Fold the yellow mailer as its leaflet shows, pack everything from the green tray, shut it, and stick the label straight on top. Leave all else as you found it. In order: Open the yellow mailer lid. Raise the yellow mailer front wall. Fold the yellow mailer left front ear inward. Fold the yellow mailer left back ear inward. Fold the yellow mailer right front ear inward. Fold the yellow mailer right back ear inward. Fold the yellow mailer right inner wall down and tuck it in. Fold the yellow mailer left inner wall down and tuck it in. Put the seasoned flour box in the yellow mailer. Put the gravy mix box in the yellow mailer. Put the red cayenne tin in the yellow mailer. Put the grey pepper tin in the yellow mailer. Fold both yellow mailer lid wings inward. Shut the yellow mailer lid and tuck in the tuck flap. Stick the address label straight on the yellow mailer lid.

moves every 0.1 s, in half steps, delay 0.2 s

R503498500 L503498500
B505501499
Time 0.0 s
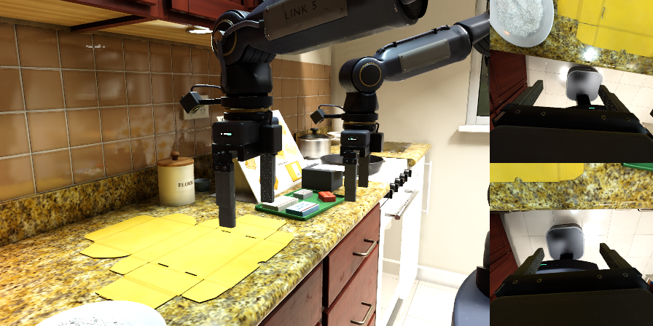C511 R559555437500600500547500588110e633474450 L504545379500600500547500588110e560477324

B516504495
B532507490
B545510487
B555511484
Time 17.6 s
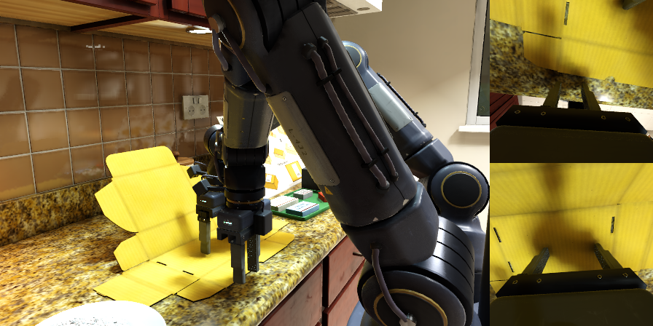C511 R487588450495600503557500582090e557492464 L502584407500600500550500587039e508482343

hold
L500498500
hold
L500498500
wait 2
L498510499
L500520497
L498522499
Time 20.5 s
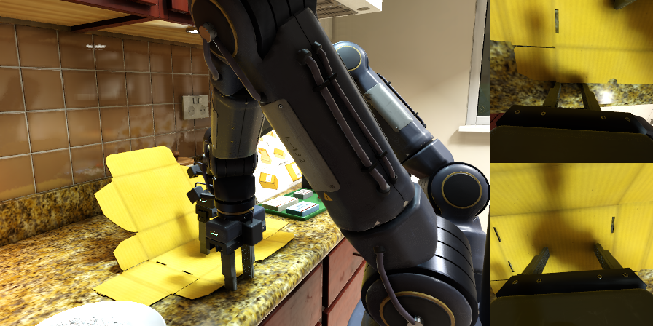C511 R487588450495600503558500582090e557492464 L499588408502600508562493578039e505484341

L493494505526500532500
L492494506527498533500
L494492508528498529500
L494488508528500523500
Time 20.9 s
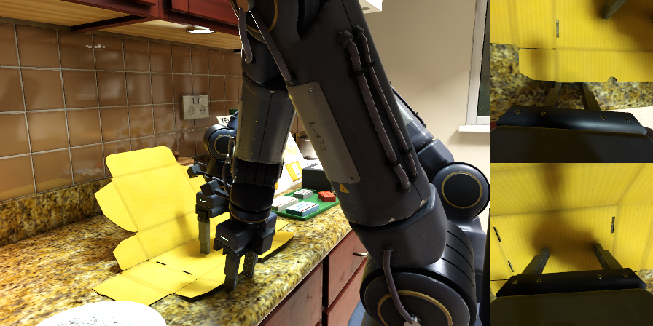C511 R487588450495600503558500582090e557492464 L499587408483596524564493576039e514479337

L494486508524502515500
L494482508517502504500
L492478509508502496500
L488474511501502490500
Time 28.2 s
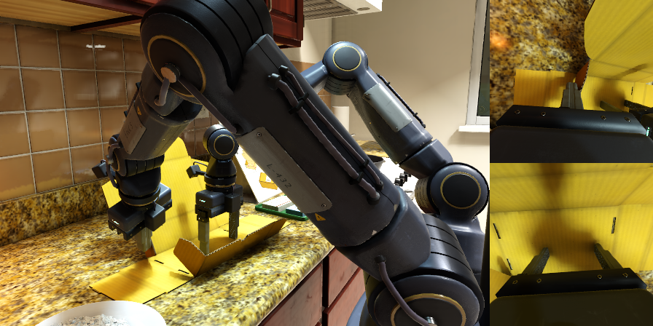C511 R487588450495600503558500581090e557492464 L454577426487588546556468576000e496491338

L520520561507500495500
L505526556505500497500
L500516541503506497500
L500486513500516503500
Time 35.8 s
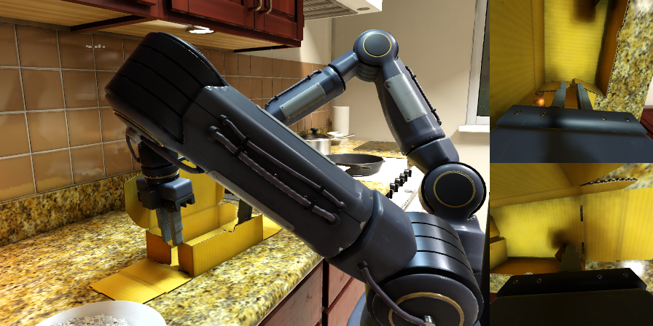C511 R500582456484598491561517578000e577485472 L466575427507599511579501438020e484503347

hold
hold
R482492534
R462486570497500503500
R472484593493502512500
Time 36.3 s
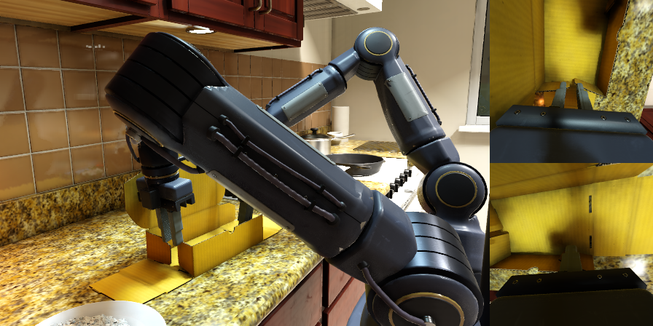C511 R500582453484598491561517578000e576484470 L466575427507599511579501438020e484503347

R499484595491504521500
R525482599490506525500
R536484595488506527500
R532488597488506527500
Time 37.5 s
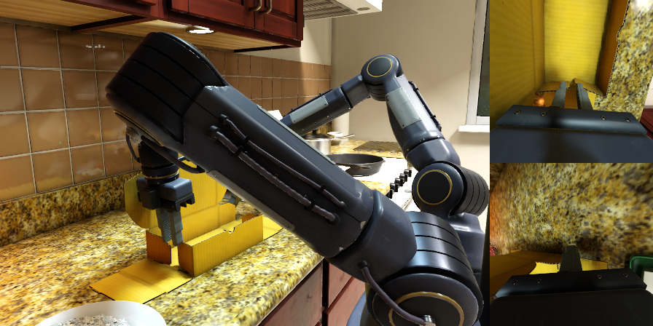C511 R490581495443579475551557564000e590497494 L466575427507599511579501438020e484503347

R543498439509502495500
R519500430516500490500
R503500427520500485500
R484498432521500484500
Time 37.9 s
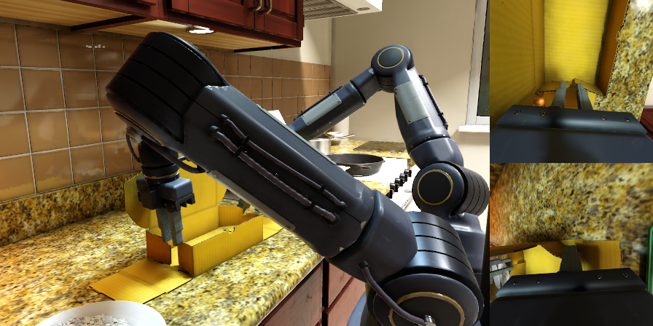C511 R497581484442579480552555566000e595490488 L466575427507599511579501438020e484503347

R470500439521500484500
R454502449517500486500
R445504460516500487500e429502457
R441502480516500487500e432510467
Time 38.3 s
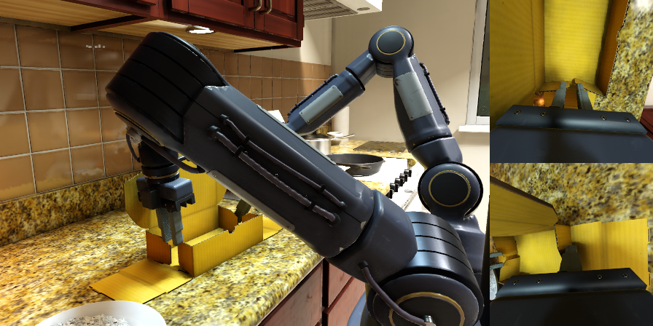C511 R495581471450586492556539573000e585482473 L466575427507599511579501438020e484503347

R447496492513500487500e441512471
R484464507507496485500
R529432519504492483500
R561422536501490480500
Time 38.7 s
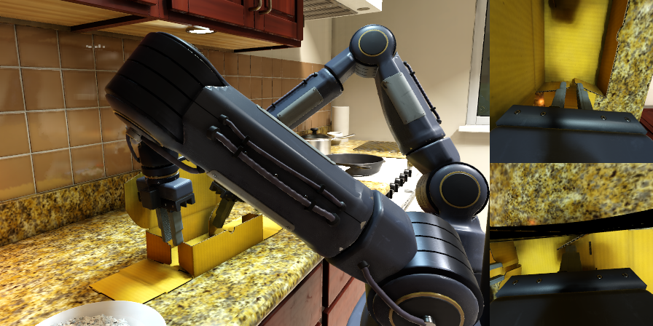C511 R483582466459591502560526576000e572483465 L466575427507599511579501438020e484503347

R575434544499490479500
R582464555498490477500 L501516496
R587488562498490477500
R583512572499490476500
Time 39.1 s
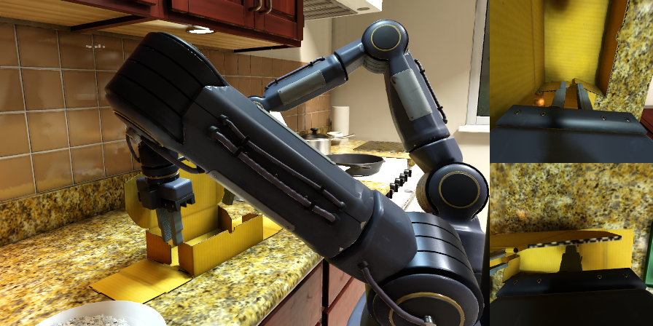C511 R493568472471596501558517580000e581480467 L466575427507599511579501438020e484503347

R574528577501490477500
R554546582501490477500
R539558582499492479500
R527562577499492479500
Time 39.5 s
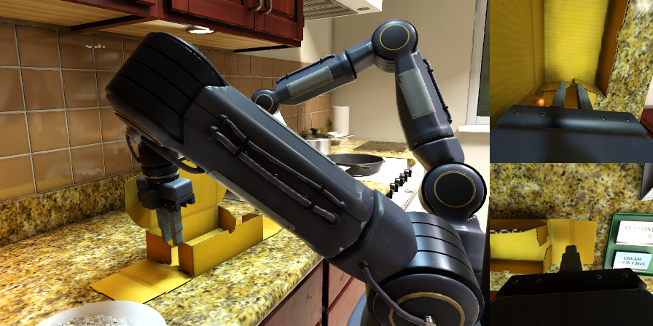C511 R509569486487599499554508584000e587481471 L466575427507599511579501438020e484503347

R524558572500492482500
R512536541501494490500
R507514516501498496500
hold
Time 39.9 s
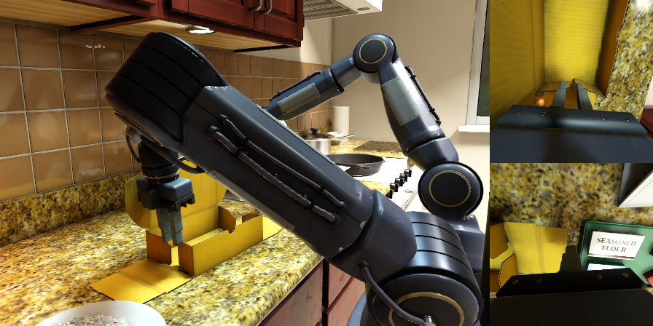C511 R515581502501600498549501587000e579487478 L466575427507599511579501438020e484503347

hold
hold
hold
hold
R500498497
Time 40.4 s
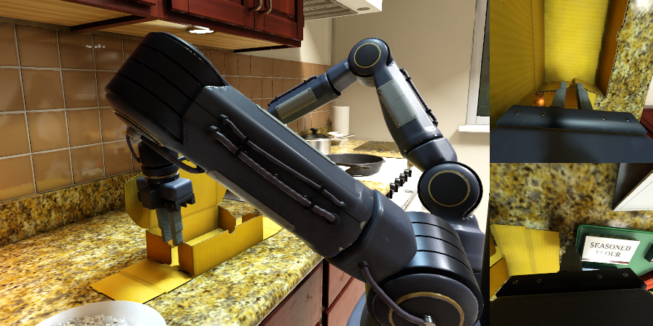C511 R516583504503600498548500588000e578488479 L466575427507599511579501438020e484503347

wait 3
R497512495 L501514496498500499508
R492524488 L501512496498500499514
R493528489 L501510496
R497520495 L501508496
R497512495 L499514494
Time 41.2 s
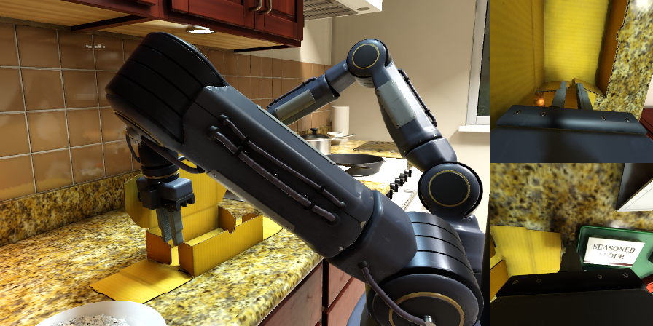C511 R515586503503600498548500588000e577489479 L466575427507599511579501438020e484503347

R494502492
R493500489
R493500489
R496500492
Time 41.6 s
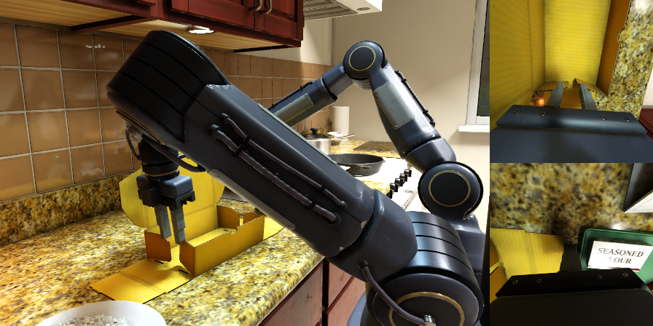C511 R514588503503600498549500587000e575490479 L466574427507599511579501438031e484502347

hold
hold
R498494493502500510500
R498490493507500519500
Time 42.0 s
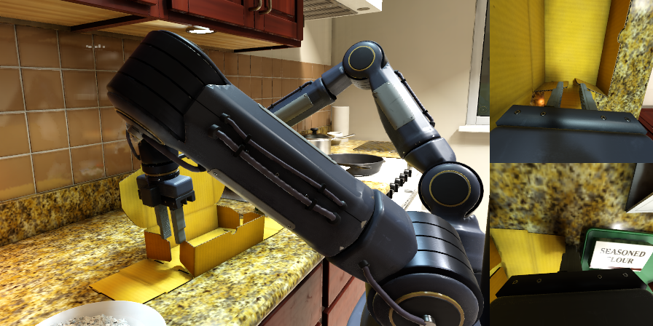C511 R514588502504600499549499587000e575490479 L467574427507599511579501438031e484502347

R497486495513498529500
R497486495514498533500
R497490495516502537500
R498492493515506536500
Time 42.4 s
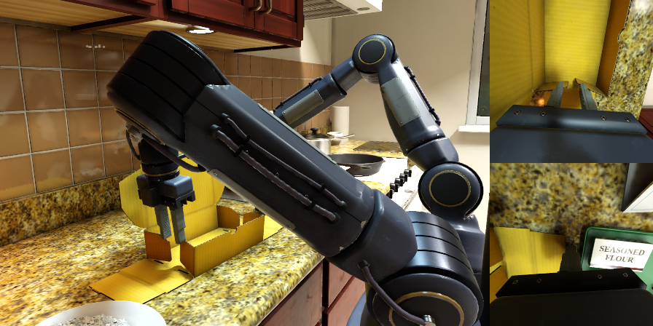C511 R513587502490599505548500588000e580486477 L467574427507599511579501438031e484502347

R499492494506516531500
R499492494496524523500
R499492494488526524500
R498490493481520526500
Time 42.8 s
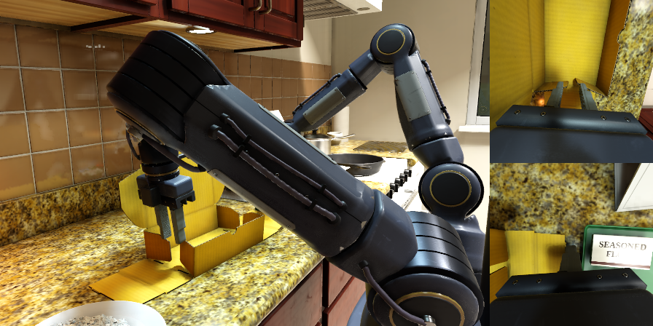C511 R513586502469594514555506584000e589482473 L467574427507599511579501438031e484503347

R498488493479512529500
R498484493477506530500
R496480492476502529500
R494474492474500525500
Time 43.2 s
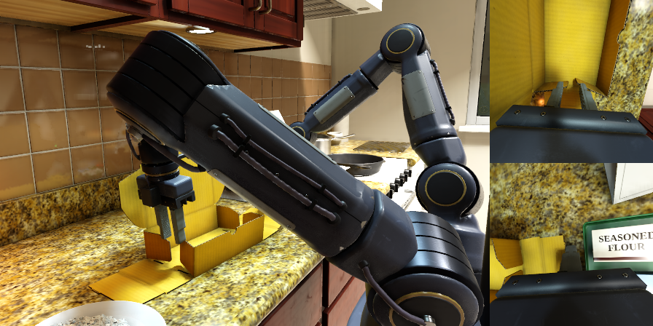C511 R513584501453588507562527574000e595481475 L467574427508599511579501438031e484503347

R487466487475500521500
R483458480476500519500
R478456474480498517500
R476462472484496513500
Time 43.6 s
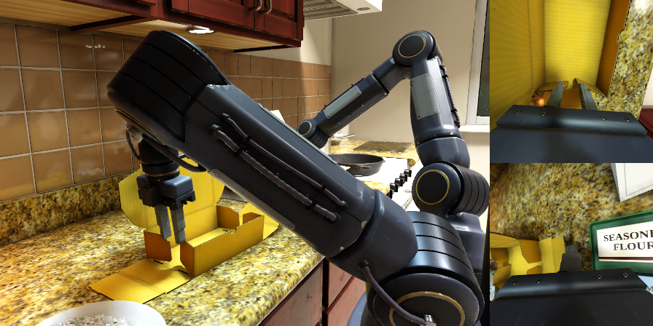C511 R511578499439579492556550566000e605485481 L467574427507599511579501438031e484503347

R483476480491498508500
R492490488
hold
hold
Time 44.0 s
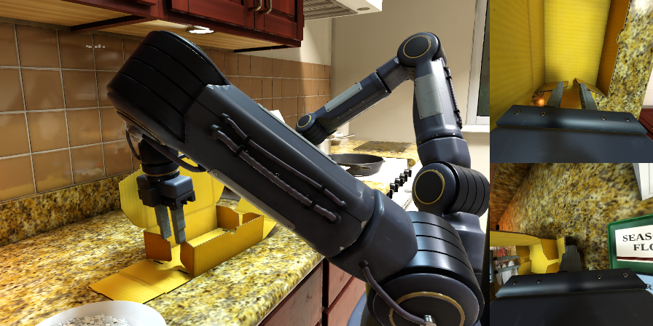C511 R508572495433572484550560562000e608485482 L467574427508599511579501438031e484503347

R473480470499496502528
R449462442497494503540
R444468433499496502540
R455488442500500500540
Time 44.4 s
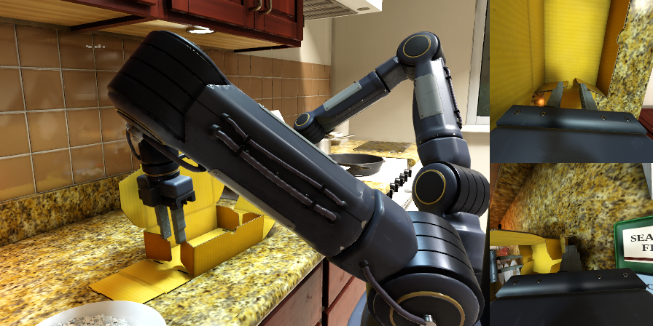C511 R504569492433572483549561562000e608485482 L467574427507599511579501438031e484503347

R463504448500500500540
R466512453500500500540
R469518459504500498529
R472522461509500492511
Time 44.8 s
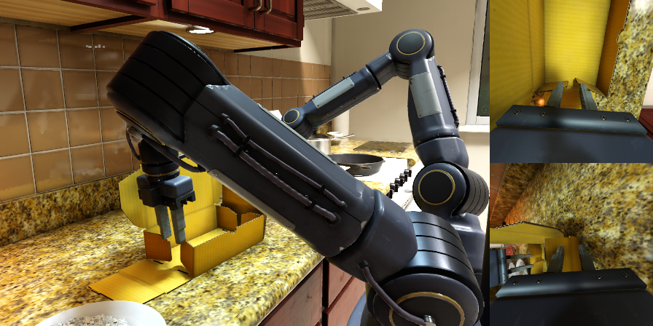C511 R495567480432571482548561562036e601484480 L467574427508599511579501438031e484503347

R477524465518498484500
R478524466525498479494e438480446
R485520477527500483500e449482445
R495518491525504489493
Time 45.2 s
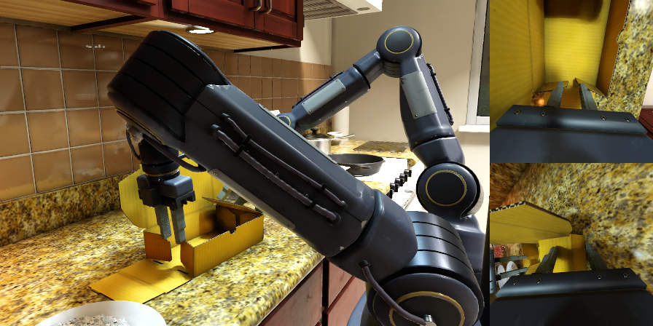C511 R490572474438578488552552568057e592483476 L467574427507599511579501438032e484503347

R501516498524504494500
R501514498524504494496
R501512498521502494500
R503512500521502494496
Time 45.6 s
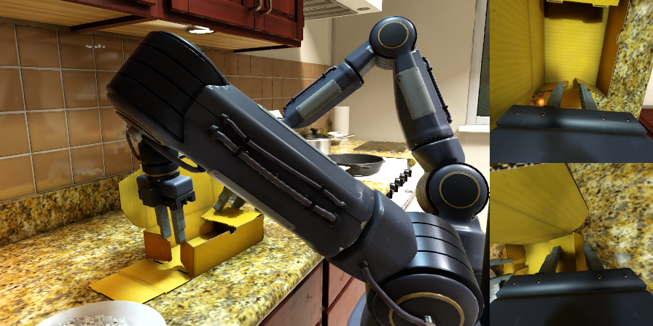C511 R488575471443582503557536574045e584479465 L467574427508599511579501438031e484503347

R503510503521502494500
R504510501522504492500
R504510501522502492500
R503508500522502492500
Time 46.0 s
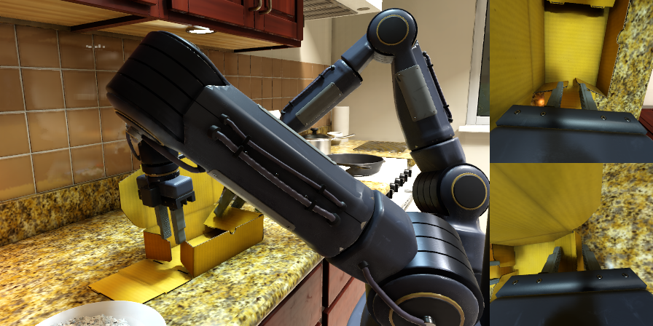C511 R488577471446583516559523577042e579477454 L467574427507599511579501438031e484503347

R502506501521502494500
R502506501522502495500
R505512504530502499500
R507516504536500501487
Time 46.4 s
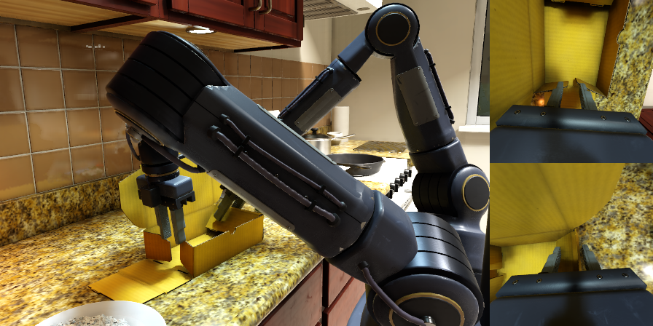C511 R488578471450581529561510579041e574476441 L466574427507599511579501438031e484503347

R507514504530500499500
R508514506518500497472
R508512512504502498500
R511512512496502502490
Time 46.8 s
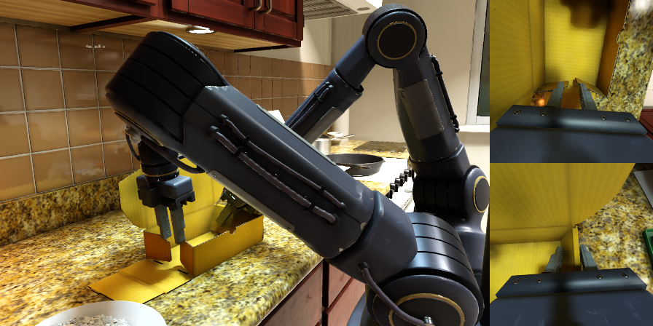C511 R489581471450574544561494579028e567481418 L466574427507599511579501438030e484503347

R513514513496502502490
R511514515497504500490
R511514512498504499490
R511516512497504497491
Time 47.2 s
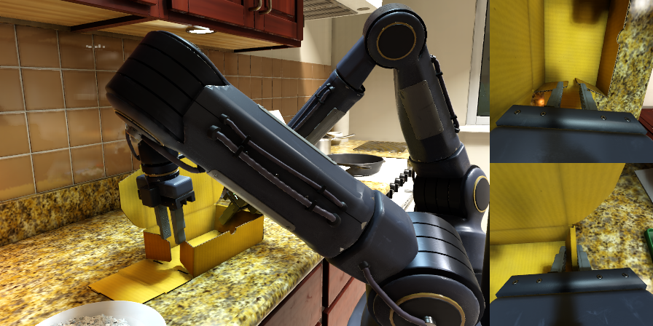C511 R490581472446573541560499580020e566481418 L466574427508599511579501438031e484503347

R509516510501502496491
R509516510502502494492
R509516510502502494492
hold
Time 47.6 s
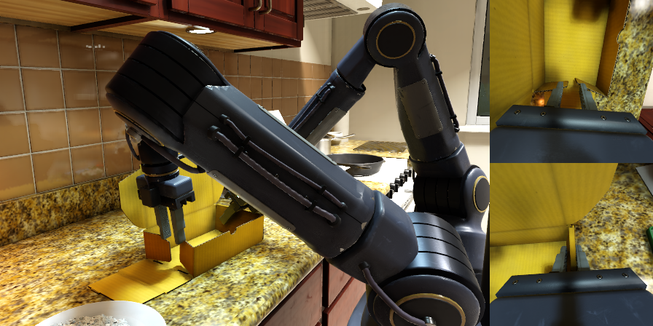C511 R490581472445573540560502580017e567481419 L466574427508599511579501438031e484503347

hold
hold
hold
hold
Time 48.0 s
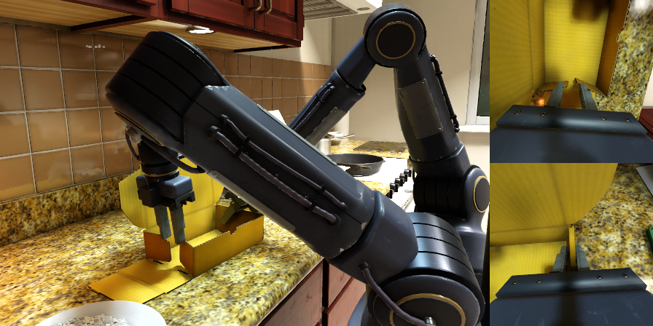C511 R490581472444573539560502580016e567481419 L466574427508599511579501438031e484503347

hold
R508510509
R508504506502504494500
R506500505
R506496505
hold
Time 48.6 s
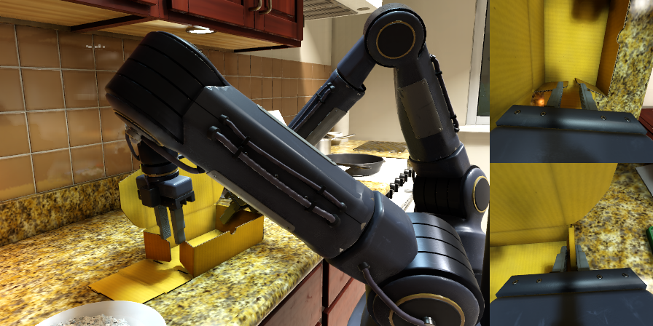C511 R490581472445573540560502580015e567481419 L466574427508599511579501438031e484503347

R505498504501500498493
R505500504501500498494
R505500504501500498494
hold
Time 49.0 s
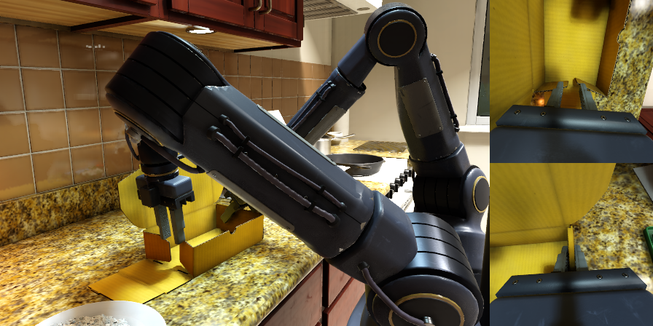C511 R490580473446574540561501579012e568480420 L466574427508599511579501438031e484503347

R503500503501502498495
R502500501498500499495
hold
hold
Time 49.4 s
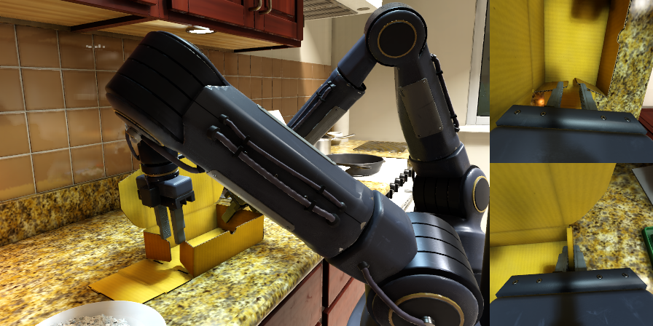C511 R490580473447574541561500579009e567480419 L466574427508599511579501438031e484503347

hold
R502510501500500500505
R502520501
R503522500
R503524500
